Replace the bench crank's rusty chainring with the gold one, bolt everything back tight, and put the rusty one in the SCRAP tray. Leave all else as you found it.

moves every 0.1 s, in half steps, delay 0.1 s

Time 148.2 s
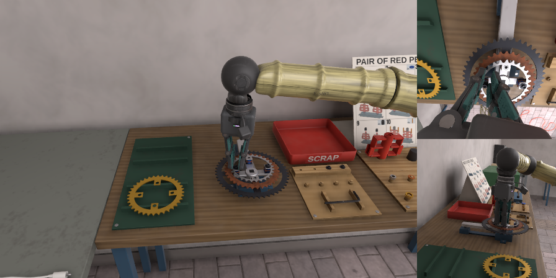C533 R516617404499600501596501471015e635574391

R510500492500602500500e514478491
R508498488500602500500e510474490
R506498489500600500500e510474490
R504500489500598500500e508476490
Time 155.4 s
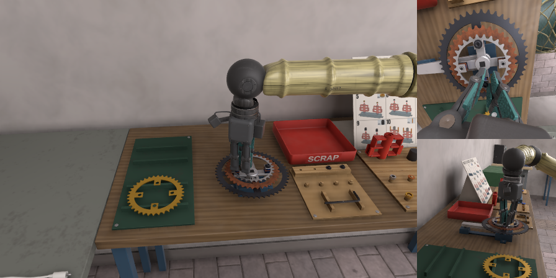C533 R518617399499600501458500409015e638561386

R492500490500602500500e491466486
R488500492500604500500
R487498495500604500500
R487498497500604502500
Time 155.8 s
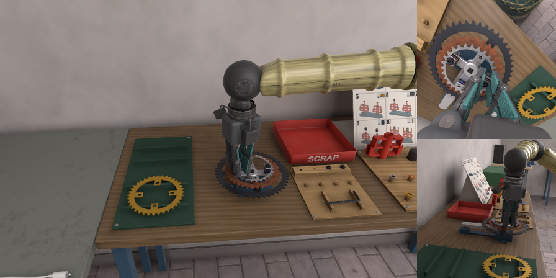C533 R516618397499600501406500466015e636554383

R487498499500604502500e485464485
R486500501498606500500e480466484
R487500505498608500500e477460480
R487500507500608500500e477458478
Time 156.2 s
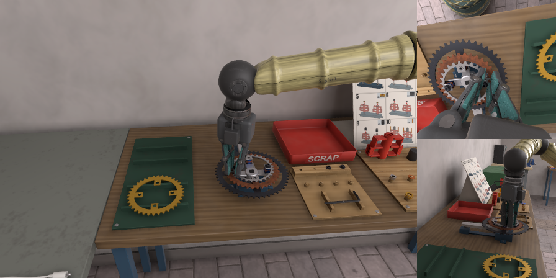C533 R513617397499600500410499543015e632545379

R489500506500608500500e477458476
R491500508500584500500e481468479
R497500503500540500500
R500500500500508500485
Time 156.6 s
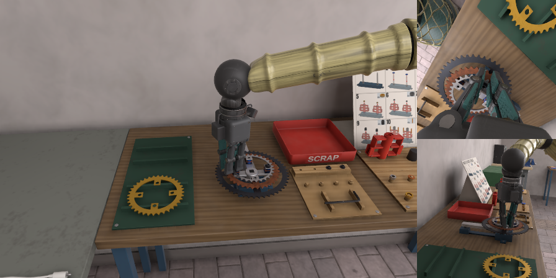C533 R511617399499600501457499590015e627537374

R500502500500494500500
R502502498500468500500
R505502493502426500500
R510502492502398502500
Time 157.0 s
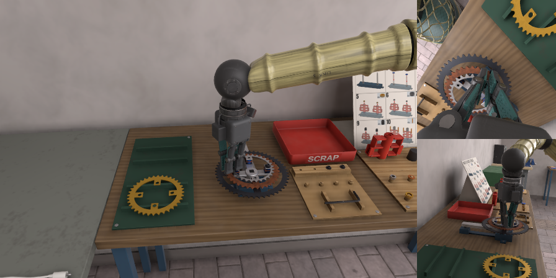C533 R511617398499600500443499582008e627537375

R513502495500390500500e528548527
R514502497500390500500e524550528
R513502501500392500500e523548524
R513502503500392500500e521546520
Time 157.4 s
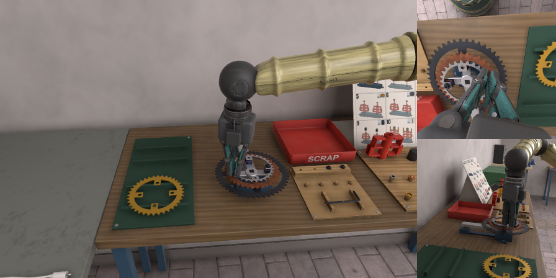C533 R514617396499600501401499516008e633546380

R512502508500394500500e518544519
R512502510500394500500e514540517
R509502512500394500500e514540517
R507502513502394500500e510540516
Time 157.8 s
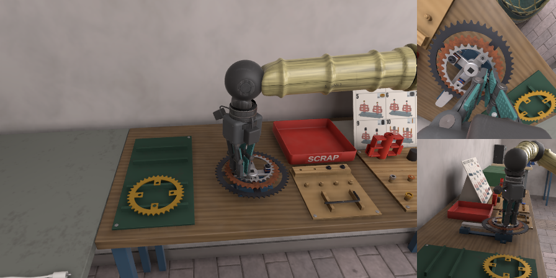C533 R517617397499600500419499441008e637555383

R505502515502394500500e507538515
R501502516502396500500e505536513
R499502516502398502500e503536514
R497502515500400502500
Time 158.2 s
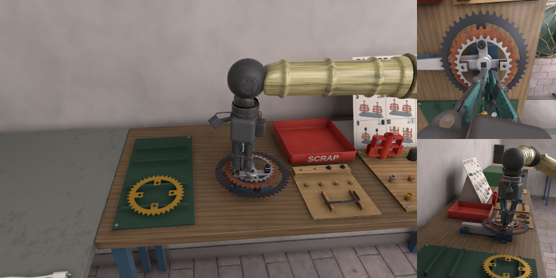C533 R519617400499600500484500401008e639563386

R495502515500400500500
R491502514502400500500
R490502512502398502500
R488502511502398502500e490534512
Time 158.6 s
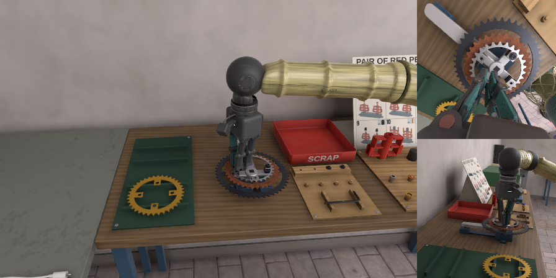C533 R518617403500600500556500417008e638569389

R486502509502396502500
R485502505500394502500
R484502503500394502500
R484502499502394500500e486530511
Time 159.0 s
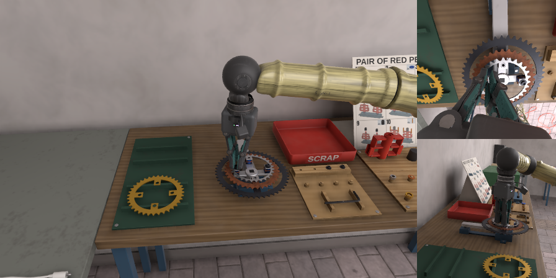C533 R516617404499600500598501480008e635574391

R485502497502394502500
R487502495500394502500
R488502492500394500500
R490502492500402500500
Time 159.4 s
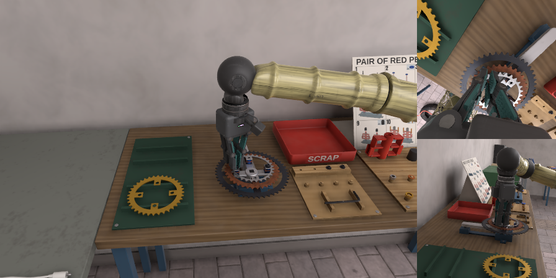C533 R513617404499600501583500555008e632579393

R494502493500438500500
hold
hold
R500502500500498500500
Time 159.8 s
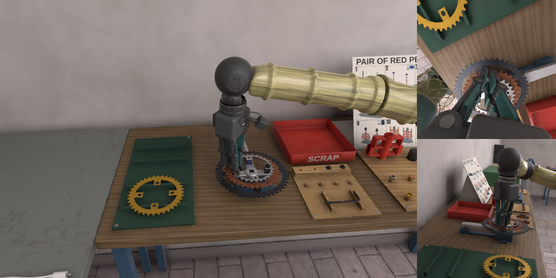C533 R512617403499600501558500582008e630581394

hold
hold
R502500500500506500510
R502498502500518500507e504506501
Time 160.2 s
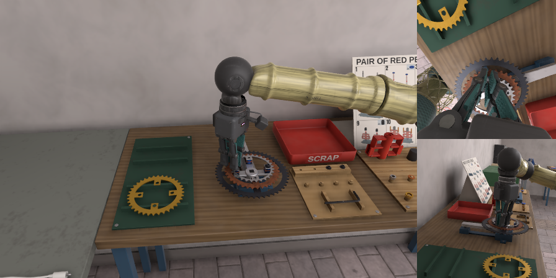C533 R512617403499600501558500582008e630581394

R505498505500550500500
R508498509500584500500
R509498506500602500500
R511498504500604502500e515482493
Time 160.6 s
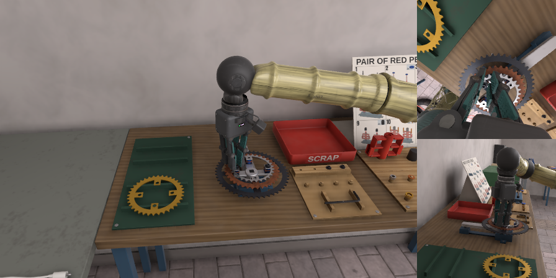C533 R513617404499600501588500547015e632580393

R513500501500604502500e517484492
R515500501498604500500e519482492
R512498498498604500500e514476491
R511500494500604500500e512476491
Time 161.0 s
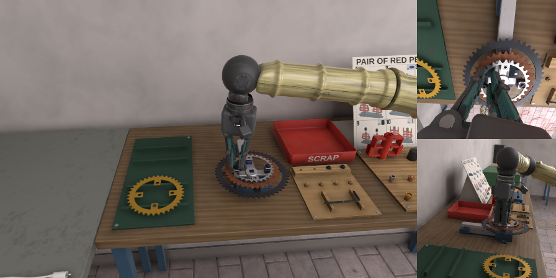C533 R516617404499600501596501471015e635575392

R510500492500602500500
R508500490500600500500
R506498489500600500500
R503498487498600500500e508476490
